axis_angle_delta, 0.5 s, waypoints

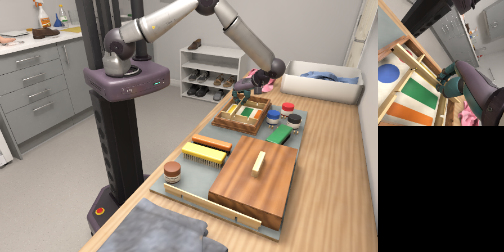R 316 425 875, -21 27 -94, -92 -39 9, 0, tips 15 39 124, 24 53 125, 6 54 125, -10 43 56, -22 42 51. Base. Camera 963 -409 1359, -66 55 -51, 64 77 0

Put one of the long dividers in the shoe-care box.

position: -0.1 0.0 -0.8; thumb: 0.1 1.4 -0.5; index: -0.2 -0.7 -0.3; middle: 0.0 -0.8 -0.4; ring: 0.0 0.0 0.0; little: 0.0 0.0 0.0
base: 0.0 0.0 0.0
